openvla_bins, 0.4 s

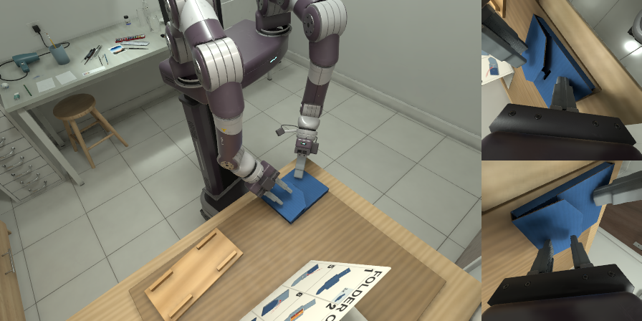R 131 107 859, 71 54 45, 62 -79 -3, 35. L 197 46 936, -15 97 16, 30 -11 95, 0. Base. Camera 1558, -7 -67 -74

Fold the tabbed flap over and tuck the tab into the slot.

126 130 127 128 128 128 97 128 128 128 128 128 128 0 128 128 128
